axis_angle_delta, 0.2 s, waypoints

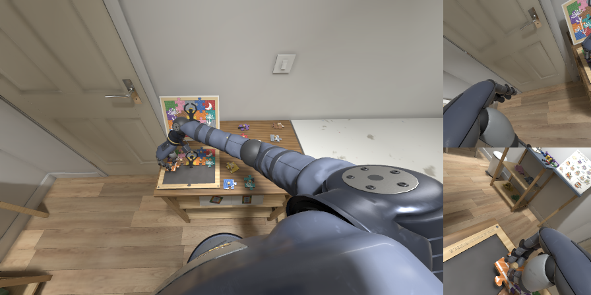R 548 31 61, -6 1 -100, 0 100 1, 7, tips 15 35 124, 24 56 126, 6 58 125, -9 40 65, -22 39 58. L 351 357 385, 0 0 -100, -100 0 0, 96, tips 15 12 123, 21 -106 124, 4 -106 125, -13 -107 122, -28 -104 102. Base. Head -26 54. Camera 117 -31 698, 53 -26 -81, -44 -90 0

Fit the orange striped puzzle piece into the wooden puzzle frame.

right position: 0.1 1.2 -1.0; rotation: 0.10 -0.05 0.99 4.5; gripper: 0.5; thumb: 0.0 0.1 0.0; index: 0.0 -0.1 0.0; middle: 0.0 -0.1 0.0; ring: 0.0 0.0 0.0; little: 0.0 0.0 0.0
left position: -0.1 -0.1 0.0
base: 0.0 0.0 0.0
